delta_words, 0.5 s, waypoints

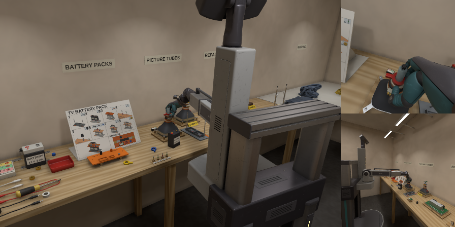R -1 652 1674, -36 91 -20, -46 1 89, 18, tips 17 24 104, 16 78 105, 6 35 82, -9 31 77, -18 32 68. Base. Camera 1603, 1 35 94, 100 -2 0

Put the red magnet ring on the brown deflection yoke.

R left 1 down 2 near 1 ccw 4 close 16t501507498i501494498m500498492r500498493l502499492 B500500500
